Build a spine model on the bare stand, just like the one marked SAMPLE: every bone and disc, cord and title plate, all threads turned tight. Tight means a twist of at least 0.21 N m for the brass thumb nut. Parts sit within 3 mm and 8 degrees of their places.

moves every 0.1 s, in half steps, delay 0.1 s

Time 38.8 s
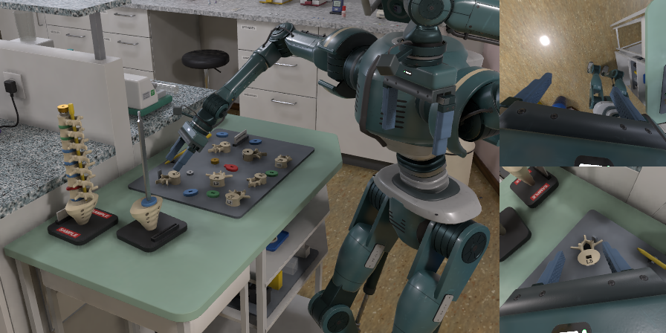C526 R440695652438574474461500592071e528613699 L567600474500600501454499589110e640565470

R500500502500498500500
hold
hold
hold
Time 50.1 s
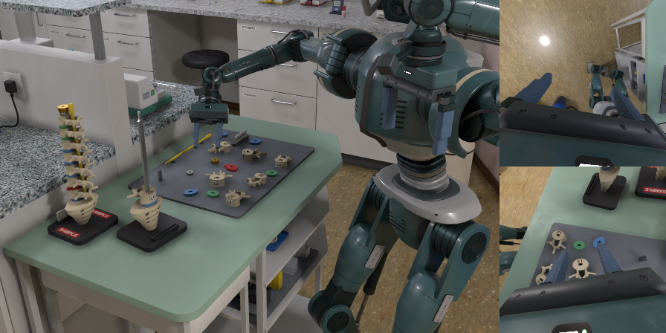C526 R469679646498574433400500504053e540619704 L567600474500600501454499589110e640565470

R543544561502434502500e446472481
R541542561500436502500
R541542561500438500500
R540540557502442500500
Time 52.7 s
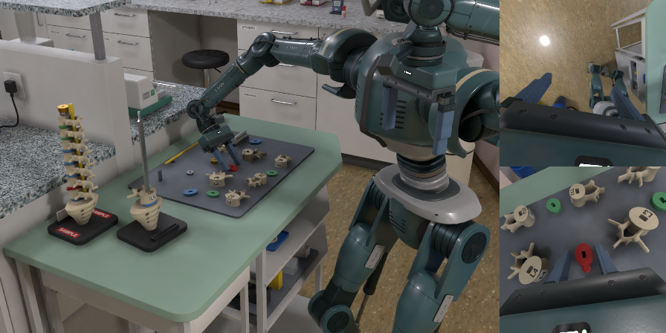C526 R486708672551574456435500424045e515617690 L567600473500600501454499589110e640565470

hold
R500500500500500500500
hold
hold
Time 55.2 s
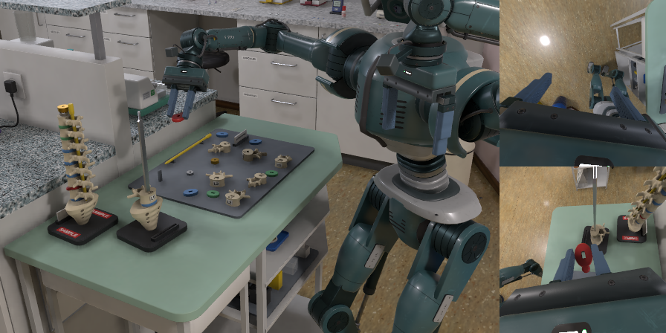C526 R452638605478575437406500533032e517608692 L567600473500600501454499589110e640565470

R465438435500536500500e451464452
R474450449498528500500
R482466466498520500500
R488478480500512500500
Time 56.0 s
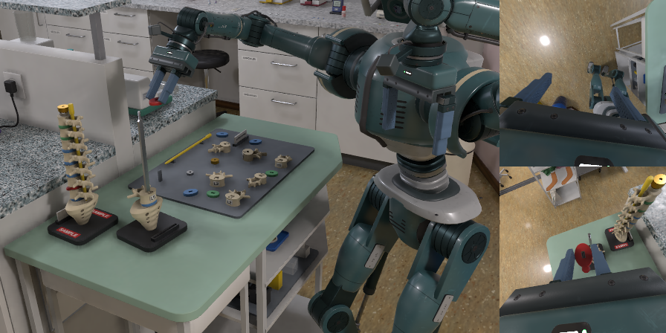C526 R444621588460574447421500561032e504600679 L567600474500600501454499589110e640565470

hold
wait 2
R487500492
R472502485
R460502477
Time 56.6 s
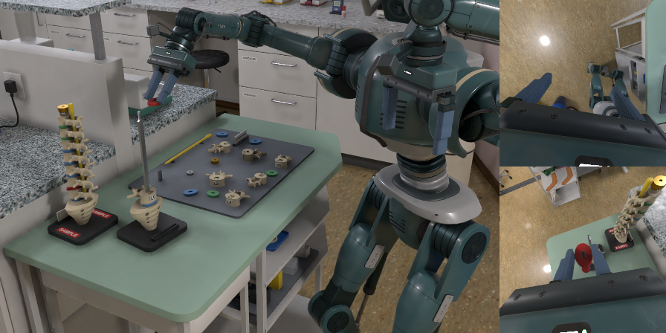C526 R442621587460574447421500561032e504600678 L567600474500600501454499589110e640565470

R459504475502500500500
R466504480
R476506485
R489508493
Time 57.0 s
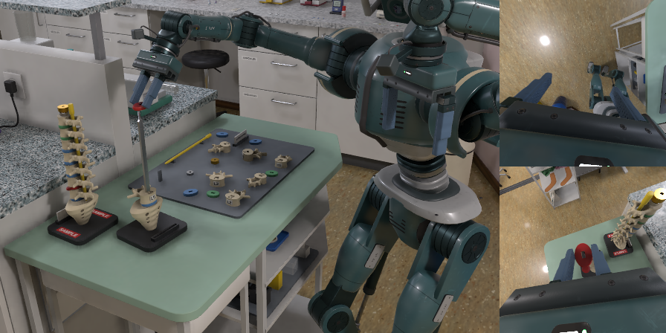C526 R434622582460575447420500561032e499599672 L567600473500600501454499589110e640565470

R496512498
R500512500
R500510502
R500506502
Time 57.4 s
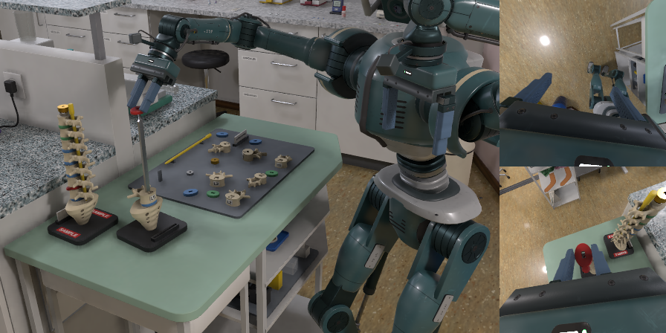C526 R433625581460575447420500561032e498599671 L567600474500600501454499589110e640565470

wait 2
R500500500
R500502500
R500510500
R500522500
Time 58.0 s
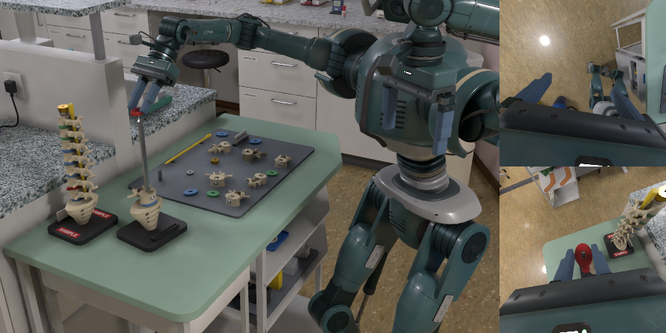C526 R433625581460575447420500561032e498600671 L567600473500600501454499589110e640565470

R500538500
R500552500
R498568500
R498582500e501520506
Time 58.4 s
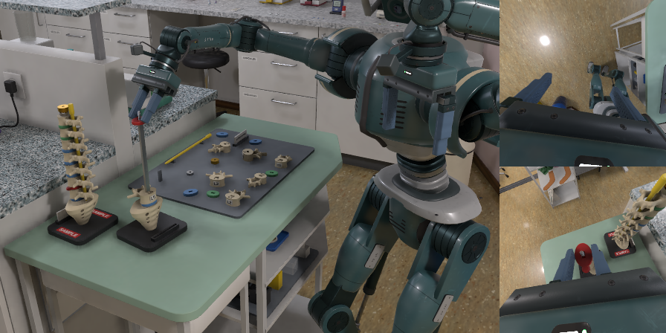C526 R433633581460575447420500561032e498602672 L567600473500600501454499589110e640565470

R498590500e502518504
R498592500
R498594502
R498592502
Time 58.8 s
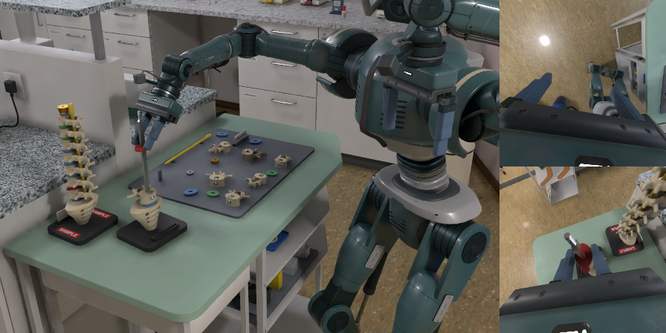C526 R433651581460575447420500561032e498607672 L568600473500600501454499589110e640565470

R498592502
R498588502
R498572502
R498554502
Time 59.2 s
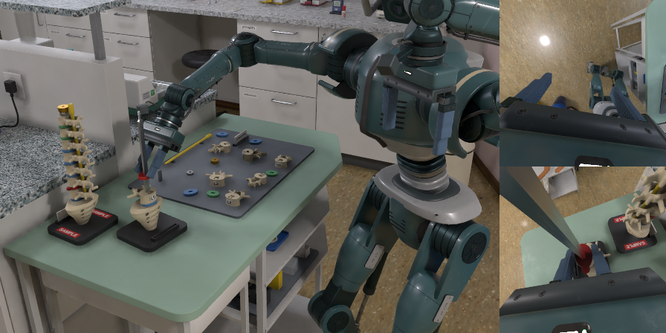C526 R433670581460575447420500560032e498613671 L567600473500600501454499589110e640565470

R498534502
R498518502
hold
R498502502
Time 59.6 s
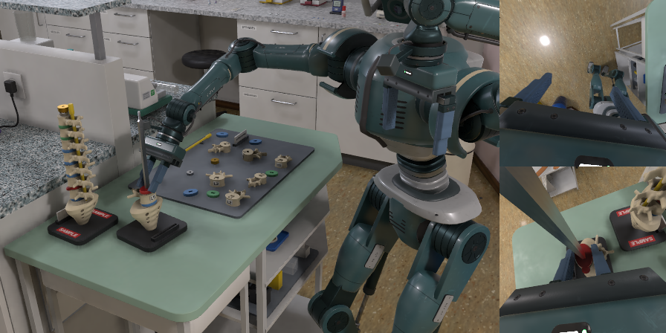C526 R433679581460575447420500560032e497616670 L567600473500600501454499589110e640565470

hold
hold
R498502502500500500514
hold
hold
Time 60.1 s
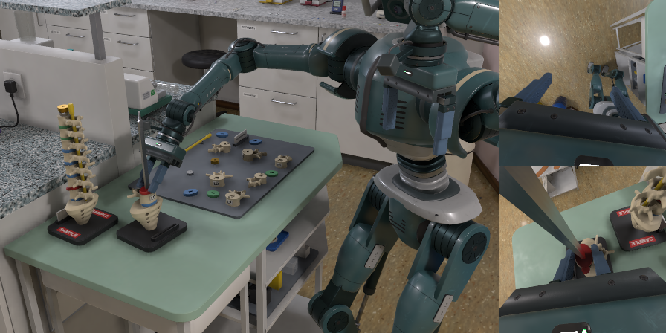C526 R433679582460574447420500560036e497616670 L567600473500600501454499589110e640565470

hold
R507490505
R516476520
R523470541500506500500
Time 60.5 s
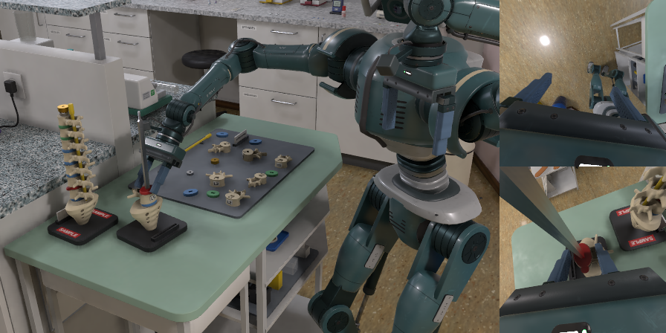C526 R434679582460575447420500560046e497616671 L567600473500600501454499589110e640565470

R529474560500518500500
R531488580500532500503
R527504596500546500500
R524516606500556498500
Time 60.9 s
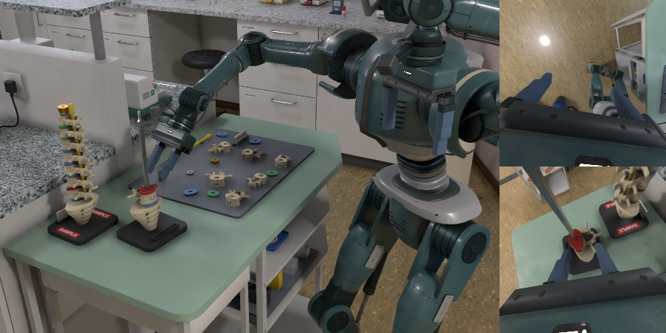C526 R439673594453574453429500570049e505614682 L567600473500600501454499589110e640565470

R521520609500560498500
R523522611500562500500
R523522613500562500500
R527522614498564500503
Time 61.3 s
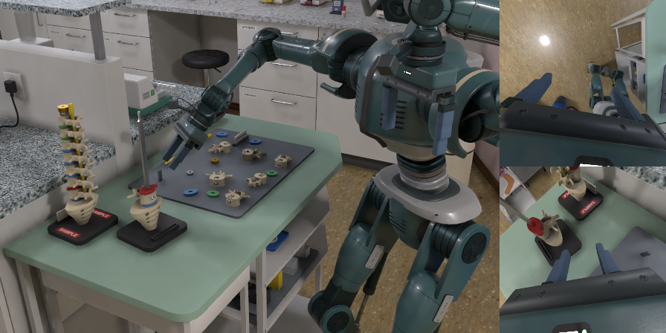C526 R444677618438575477464500593049e517614692 L567600473500600501454499589110e640565470

R533522611498564500500
R542522604500562500500
R553520599500562500500
R561520594500562500500
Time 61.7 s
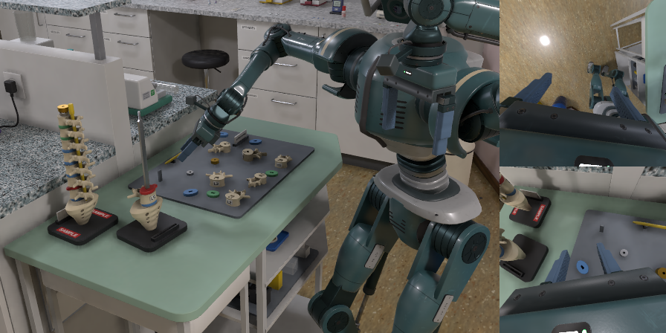C526 R451682642434574507510500599052e525612697 L567600474500600501454499589110e640565470

R572520591500564498500
R576520588500564498500
R580520586500564498500
R583520584500562500500e527498511 Le500500498
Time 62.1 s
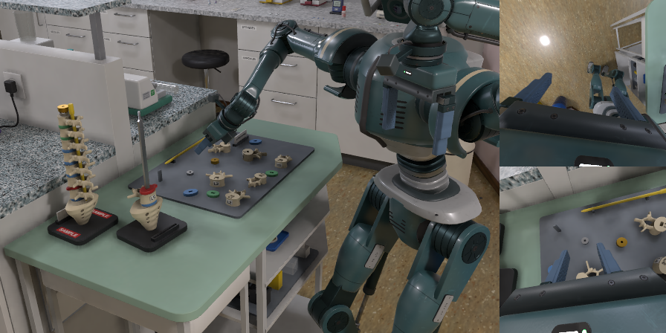C526 R465685661444575535553500584052e530610700 L567600473500600501454499589110e640565470

R583520584500562500500
R579518582500562498500
R577520580500560498500
R570516571500552498500
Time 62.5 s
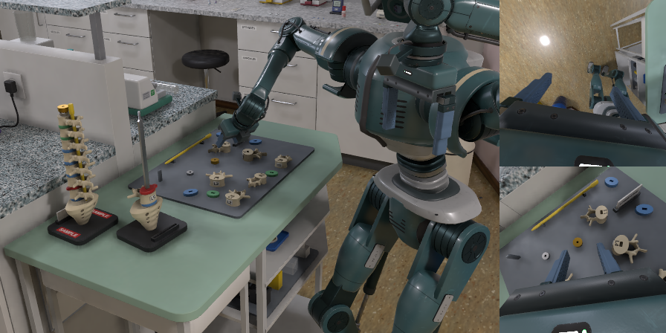C526 R483689680465574557586500552052e537609703 L567600474500600501454499589110e640565470

R559514559500544498500
R541510541500532500500
R527506527500522500500
R514502514500512500500
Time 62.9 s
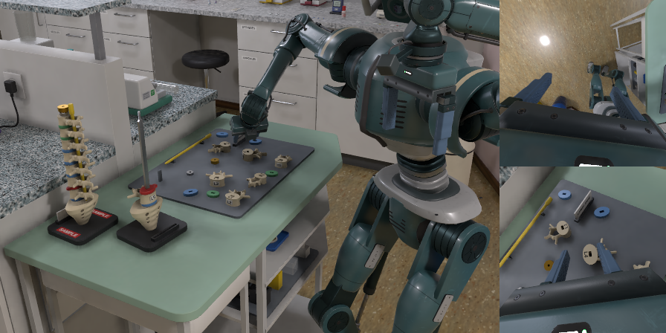C526 R495692692486574565598500521052e542607704 L567600474500600501454499589110e640565470

hold
R502500500
R500500500
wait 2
R498512500500500500497
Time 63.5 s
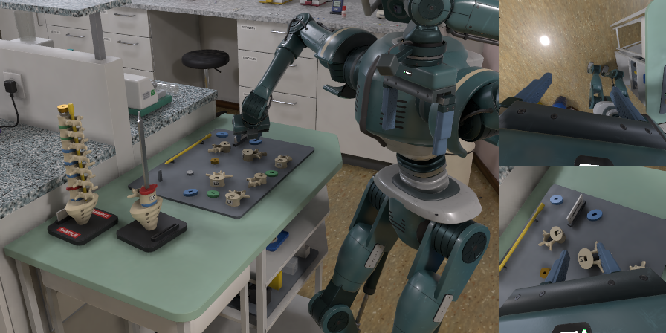C526 R497692694489574566599500516052e543607705 L567600473500600501454499589110e640565470

R498526500500500500493
R498538500
R498540500
R500534500
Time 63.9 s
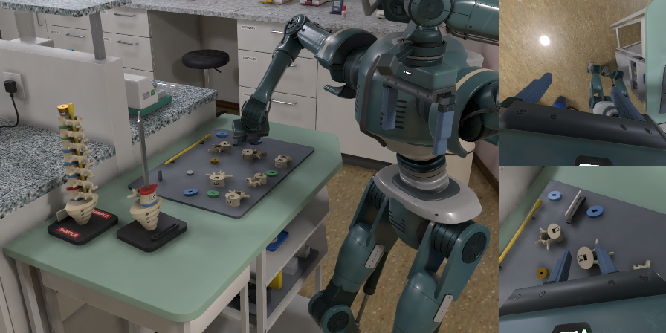C526 R497697694489574566599500516045e539608704 L567600474500600501454499589110e640565470

R500524498
R500516498
R500510500
R500506500
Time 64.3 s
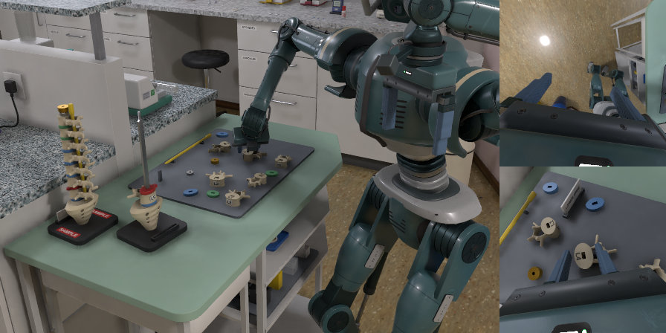C526 R497703694489574566599500516045e535610702 L567600473500600501454499589110e640565470

hold
hold
R500500500500500500487
hold
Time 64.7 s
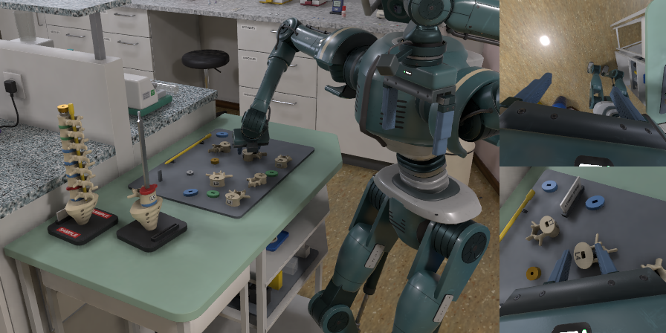C526 R497704694489574566599500516045e534610702 L567600473500600501454499589110e640565470

hold
hold
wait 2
R500480500500500500497
R496460496500498500500e531494514
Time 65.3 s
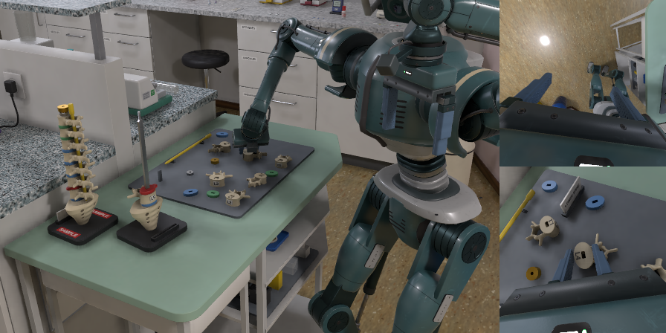C526 R497704694489574566599500516035e534610702 L567600474500600501454499589110e640565470

R488442478500488500500
R476434461500478500500
R463424439500464500500
R451420424502454500500
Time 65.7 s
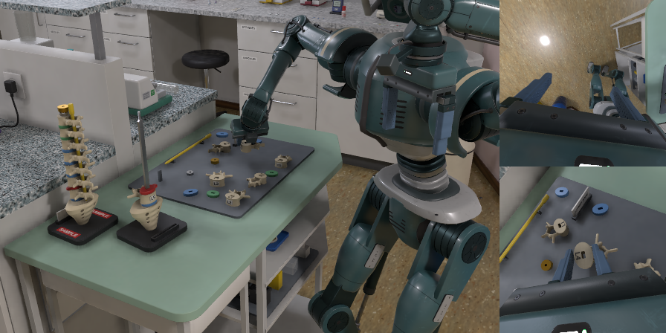C526 R494692690483575565597500524034e540608704 L567600474500600501454499589110e640565470

R446418415502450500500
R446420413502450500500
R446420413500450500500
R446420411500448500500
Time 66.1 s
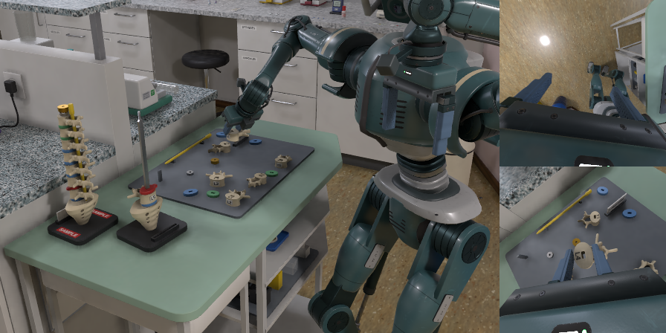C526 R484675672462574555582500557034e539608704 L567600473500600501454499589110e640565470

R446418411500448500500
R446418411500450500500
R446418411500448502500
R446420411500448502500
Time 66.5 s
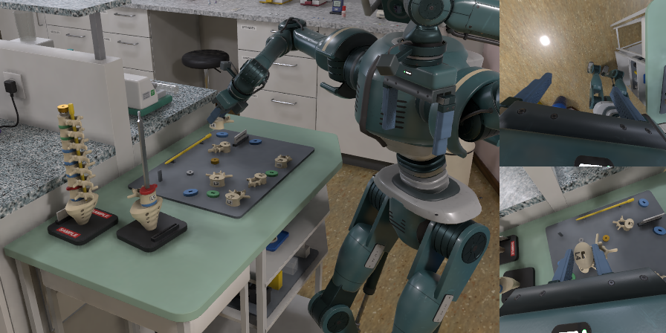C526 R472657653445575537556500583034e533609701 L567600474500600501454499589110e640565470

R446418411500448500500
R448420411500450500500
R448418411500448502500
R448418409500448502500e450486464
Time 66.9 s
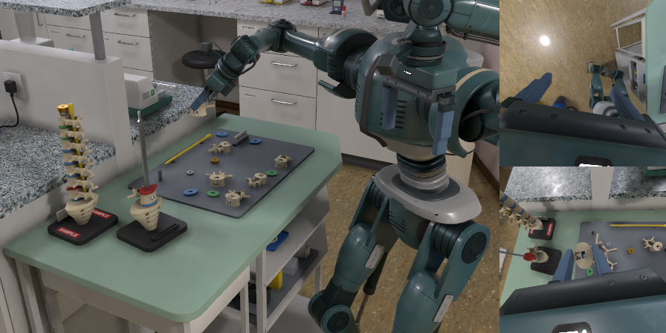C526 R461640634435575514521500598034e523609696 L567600474500600501454499589110e640565470

R448418411502448502500e448480460
R448420409502448500500e447474453
R447428407500448500500
R447436405498450502500
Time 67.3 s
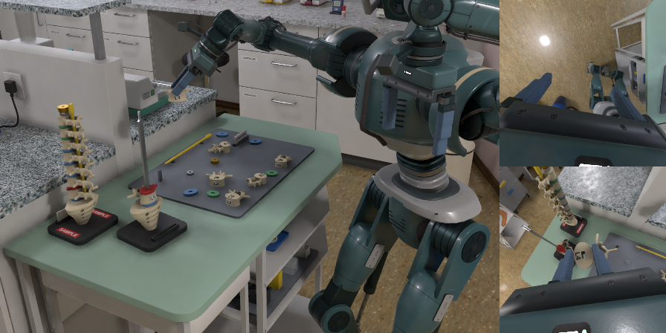C526 R450623614435575489482499598034e511605687 L567600474500600501454499589110e640565470

R443454403500450502500
R440468396500448502500
R438484392500450500500
R440496394500452502500
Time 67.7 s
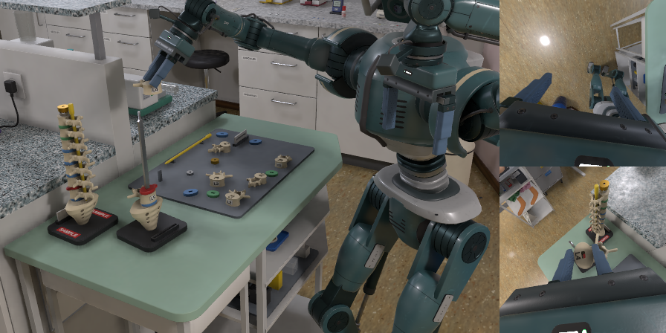C526 R438612593443575465447500585034e500601674 L567600474500600501454499589110e640565470

R455522420500456502500
R472540450500462502500
R486532480500478500500
R495514495
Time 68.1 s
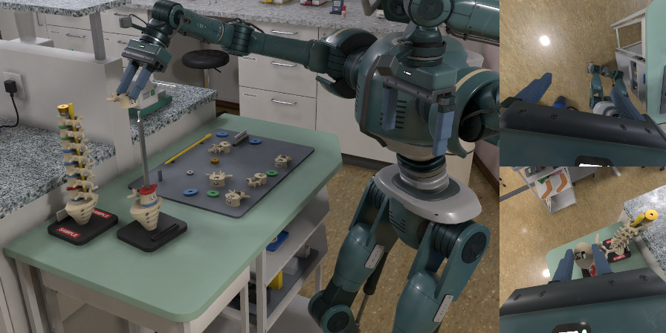C526 R428615575458575449423500563034e492603661 L567600473500600501454499589110e640565470

hold
hold
hold
hold
hold
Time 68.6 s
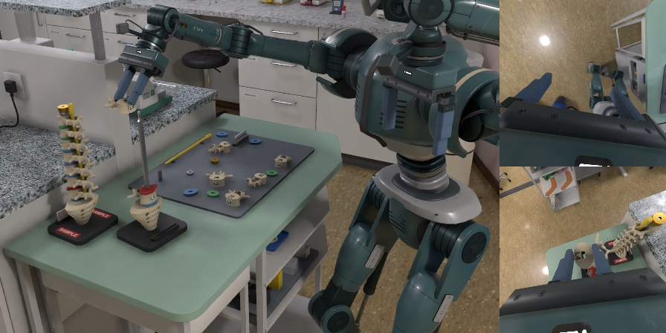C526 R428617575459575447421500561034e492603660 L567600474500600501454499589110e640565470

R509500509
R518502520
R523504527500498500500
R523504529
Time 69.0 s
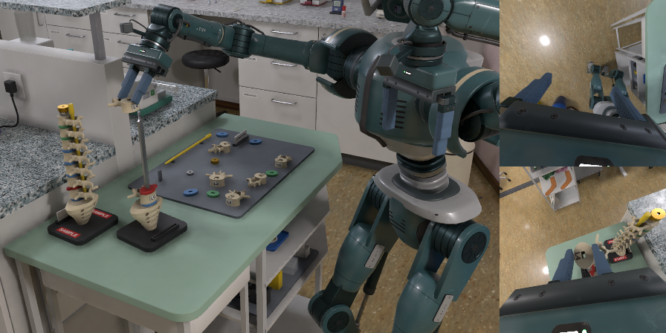C526 R430617577459575447421500561034e493604662 L567600473500600501454499589110e640565470

R518506520
R511508511
R504510504
R500512500
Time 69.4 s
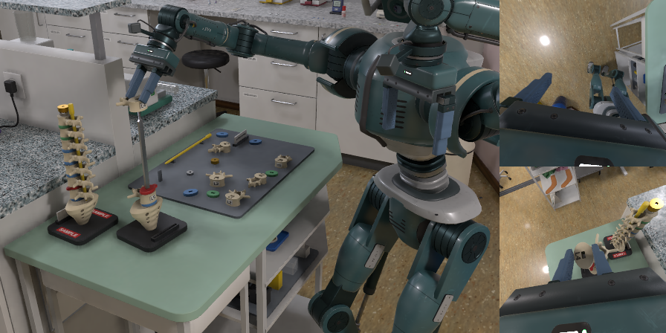C526 R433619581460575447420500560034e496605668 L567600473500600501454499589110e640565470

R500512500
R500510500
hold
hold
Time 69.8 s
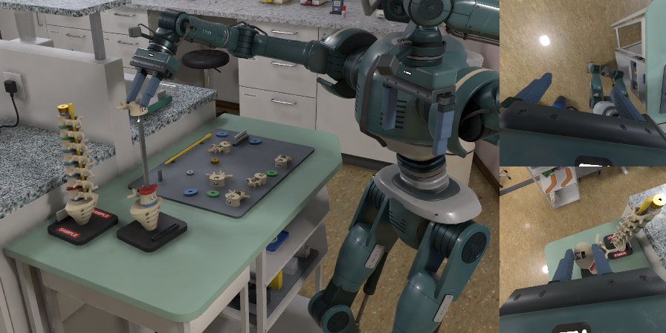C526 R433621581460575447420500560034e496606668 L567600474500600501454499589110e640565470

hold
R500512500
R500526500
R500546502
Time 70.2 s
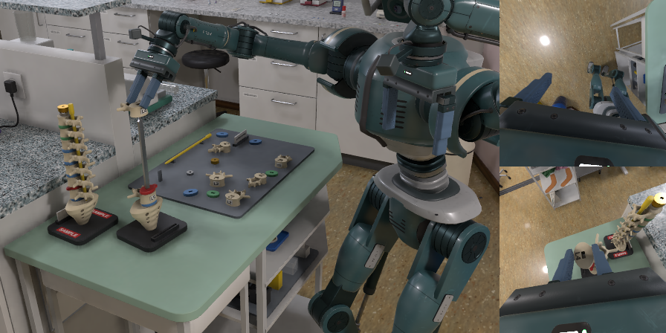C526 R433623581460575447420500560034e496606668 L567600473500600501454499589110e640565470

R500562500e507510511
R500582500e507516513
R500592500
R500600500
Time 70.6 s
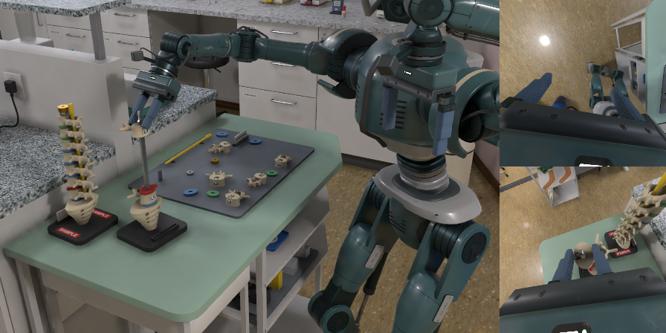C526 R433637581460575447420500560034e497609671 L567600473500600501454499589110e640565470

R500604500
R498600500
R498598500
R498584500
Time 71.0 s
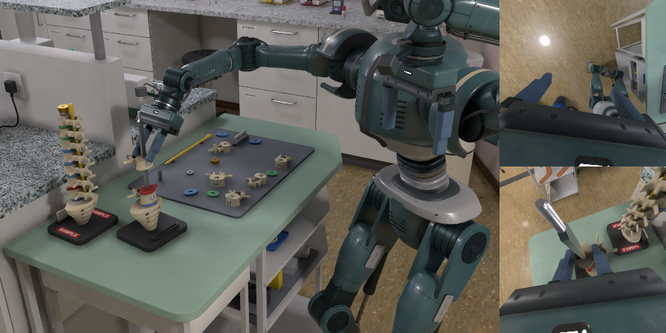C526 R433659581460575447420500560034e499616672 L567600474500600501454499589110e640565470

R498566500
R498542500
R498524500
hold
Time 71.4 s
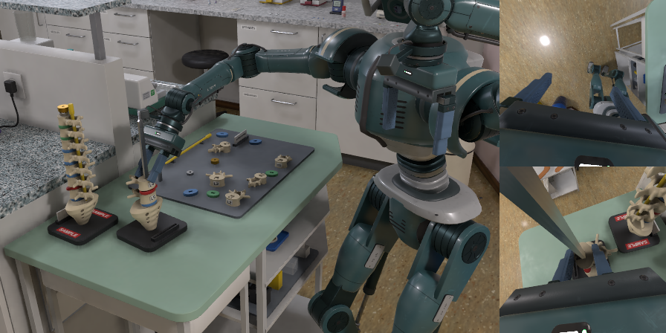C526 R433672581460575447420500560034e499621672 L567600474500600501454499589110e640565470

hold
R498502500502500500511
hold
hold
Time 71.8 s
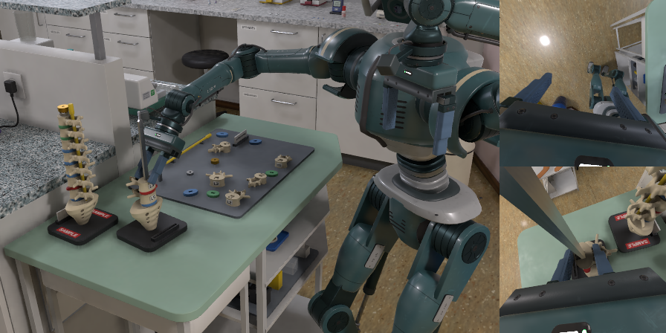C526 R433672581460575447420500560041e499621672 L567600473500600501454499589110e640565470

hold
R504496500
R511482511
R519466526500498500503
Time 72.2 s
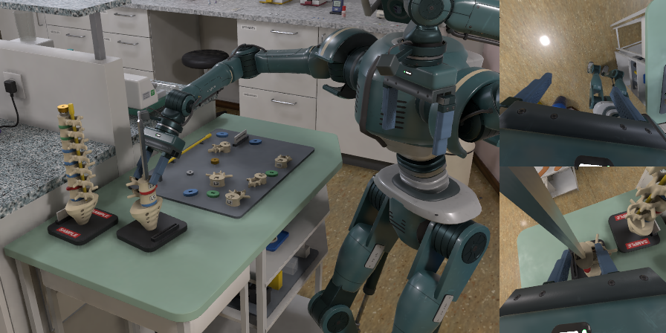C526 R434672581460575447420499560045e499621672 L567600473500600501454499589110e640565470

R533462544500490500500
R548466558500480498510
R558482575500464498500
R564500586500452500509
